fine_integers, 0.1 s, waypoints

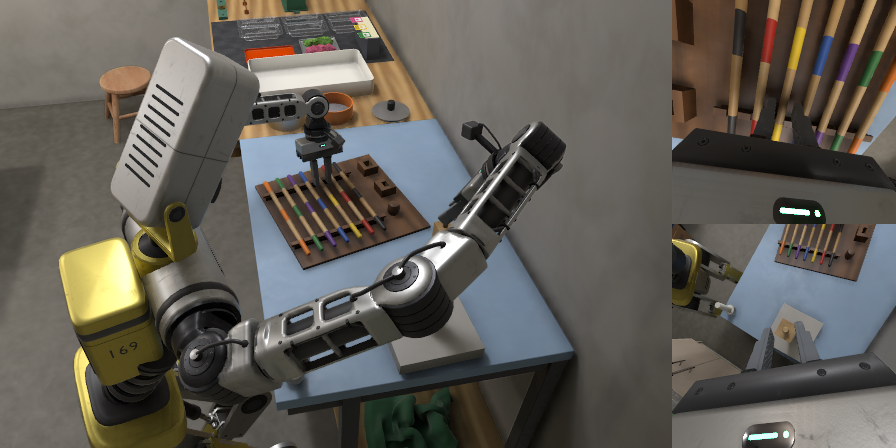R 501 -138 341, -24 47 -85, 89 45 0, 30. L 503 381 44, -1 -21 -98, -100 3 1, 23. Base. Camera -23 -724 1005, 34 66 -68, 89 -45 0
50112,-13845,34051,-13826,-22508,-3955,3025,50265,38050,4450,20734,-21377,2094,2339,0,0,0

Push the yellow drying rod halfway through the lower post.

49842,-13229,32454,-13721,-22476,-3939,3025,50293,38023,3147,20840,-21291,2123,2339,2,-1,0
